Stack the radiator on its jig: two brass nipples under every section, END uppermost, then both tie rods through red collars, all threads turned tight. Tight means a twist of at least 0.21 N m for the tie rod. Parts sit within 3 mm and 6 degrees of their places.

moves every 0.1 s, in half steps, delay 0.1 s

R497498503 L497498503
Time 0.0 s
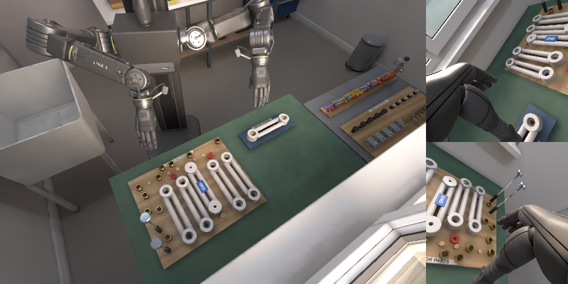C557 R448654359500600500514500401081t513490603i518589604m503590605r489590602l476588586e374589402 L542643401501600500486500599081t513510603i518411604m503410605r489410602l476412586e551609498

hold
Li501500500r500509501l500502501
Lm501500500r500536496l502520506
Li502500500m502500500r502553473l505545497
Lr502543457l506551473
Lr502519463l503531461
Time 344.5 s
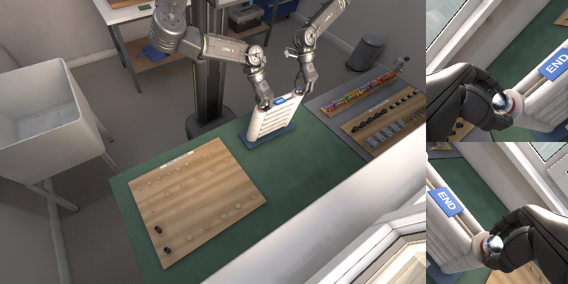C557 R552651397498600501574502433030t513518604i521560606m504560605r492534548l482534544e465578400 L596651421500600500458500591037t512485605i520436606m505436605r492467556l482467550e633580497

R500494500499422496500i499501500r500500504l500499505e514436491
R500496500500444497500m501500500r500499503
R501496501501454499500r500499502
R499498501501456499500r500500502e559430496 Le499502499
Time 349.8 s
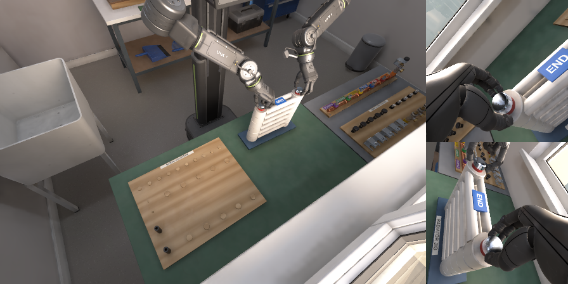C557 R552651397500600501599500486021t510522604i521555606m505557605r491536547l482535543e467565398 L596651420500600500458500591037t512485605i520436606m505436605r492467556l482467550e633581497

R499498507496500501500t500499500i501500500m499500500 L500486503500516500500
Rt500499500i501501500m500501500 L497478503500528500500
R499498504497498500500t500499500i500502500m500501500 L497472503500538500500
Rt501499500i500502500m500502500 L489472497499546501500
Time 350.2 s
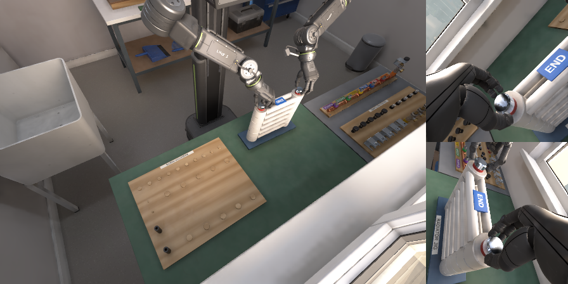C557 R552651397500600500599500486025t509520605i522556606m504559606r491536547l482535543e467565398 L596649420500600500465500594036t513485605i520436606m505437605r492467556l482467550e634579498

R497500503500496500500t501496499i500505499m500504499 L479476490499548501500
R496500504500490500500t502494499i499507499m501507499r500499504l500499503 L477486489499538501500
R496500504500480500500t502496500m501505500r500499503 L480492489500528500500e497484486
R497500503500474500500i499503500m501501500r500499505l501498503 L484498493500518500500e495488485
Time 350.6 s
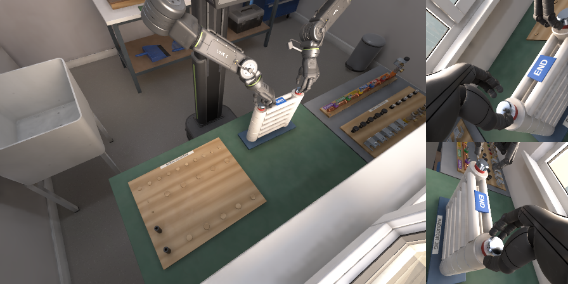C557 R552651397500600500599500489033t511516604i521561605m504563605r491536548l482534544e467564398 L593646419500600500490500600036t513485605i520436606m505437605r492467556l482467550e635575499

R496498504501472501500m501498500r500499504l501499503e561434500 L486498495500514500500
R500498500499474501500r500499504l500500503e547458501 L486498495499512501500
R501498501497474500500t501501500 L487498496500512500500
R501498501499474499500r500500502 L486498495500514500500
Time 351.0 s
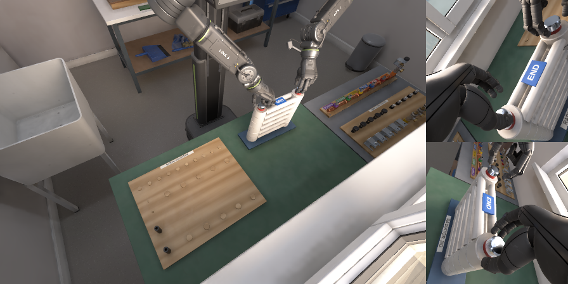C557 R551651398500600500600500505037t512514604i521564605m505564605r492534554l482533548e474556398 L591645418500600500500500600036t513485605i520436606m505437605r492467556l482467550e634573497

R497498503500462500500l500500501 L481500493500518500500
R494498500500438500500 L469498486500528500500
R494498500500414500500 L459498480499538499500
R497498503501398499500 L454498475499546499500
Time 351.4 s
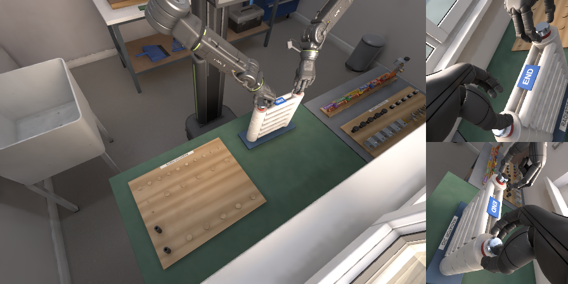C557 R551651397499600499597501526036t513515604i521564605m505564605r492534556l482533550e469566398 L588645416500600500511500599036t513485605i520436606m505437605r492467556l482467550e633572495

R500498503501394499500 L456498474499548501500
R501498504501392499500e576534504 L454498475499548501500
R499498504501406499500 L456500477499548501500
R499496504501438499500 L459504480500548500500
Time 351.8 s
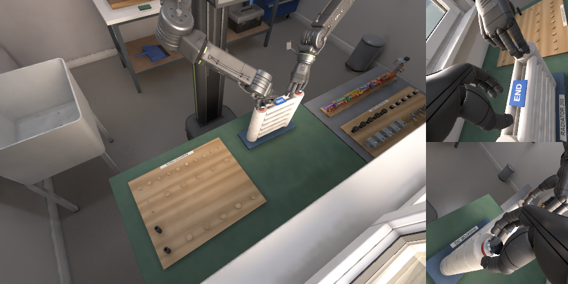C557 R551651397500600500565501576036t513515604i521564605m505564605r492534556l482533550e474577399 L580646411500600500538500593036t513485605i520436606m505437605r492467556l482467550e629568487

R499496504500470500500 L464510482497548500500
R497498503 L470518485497548500500
L477528492497544500500
L486530497500538500500
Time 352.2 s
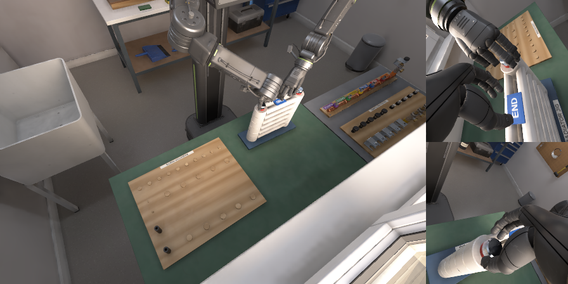C557 R551651397500600500542500591036t513515604i521564605m505564605r492534556l482533550e480578399 L574648408500600500563500578036t513485605i520436606m505437605r492467556l482467550e624566480

L493526502500528500500
L497514503500518500500
hold
hold
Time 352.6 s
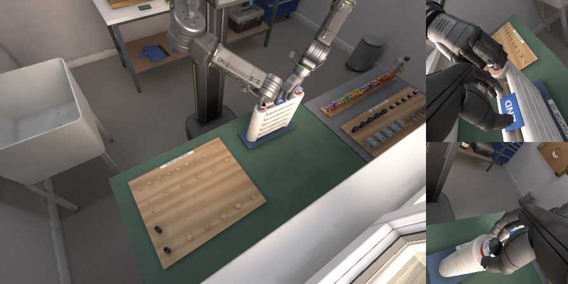C557 R551651397500600500542500591036t513515604i521564605m505564605r492534556l482533550e481578399 L572652407500600501576500565036t513485605i520436606m505437605r492467556l482467550e623574479

hold
hold
L500500503t500494500i500505500m500504500
L500502503500498500500i500506500m500505500
L500510503t500494500i500506500m500505500
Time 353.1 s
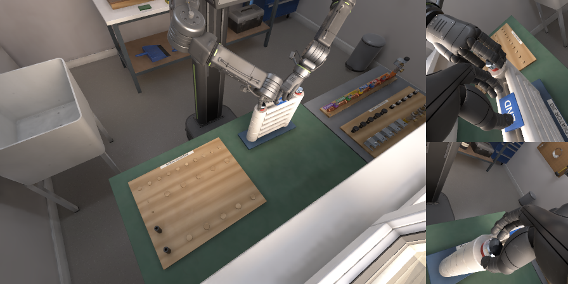C557 R551651397500600500542500591036t513515604i521564605m505564605r492534556l482533550e481578399 L572652407500600500577500564033t513484605i520437606m505438605r492467556l482467550e623575479

L499520504t500494500i500506500m500505500
L499526504t500495500i500506500m500505500
L500526503t500495500i500506500m500505500
L500528503t499494499i500506500m500505500
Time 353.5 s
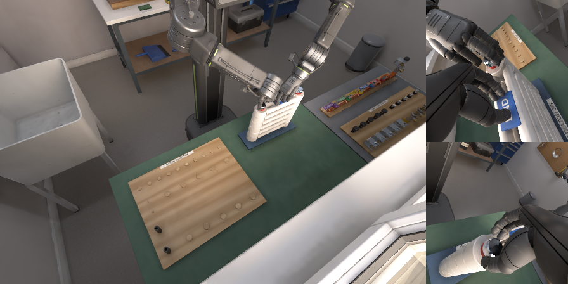C557 R551651397500600500542500591036t513515604i520564605m505564605r492534556l482533550e481578399 L572654407500600500576500565019t513477605i520446606m505445605r492467556l482467550e622576479

L499532501t500494500i500506500m500505500e491520497
L499534501t500494500i500506500m500505500e493520499
Lt500493499i500507499m500505500e494520500
Lt500491499i500507499m500505500
